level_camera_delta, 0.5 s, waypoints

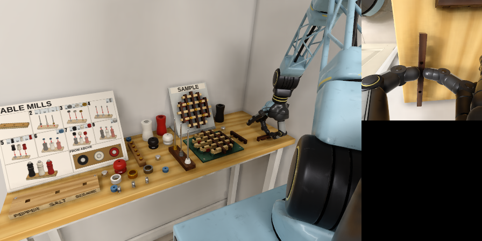R 417 510 873, -4 100 9, -40 -9 91, 5, tips 0 -16 158, 30 113 167, 0 12 160, -30 117 164. Base. Camera 547, 0 44 90, 100 1 0

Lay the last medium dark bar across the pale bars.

R411468490501551500495t500508495i500490506m500488493r500486509
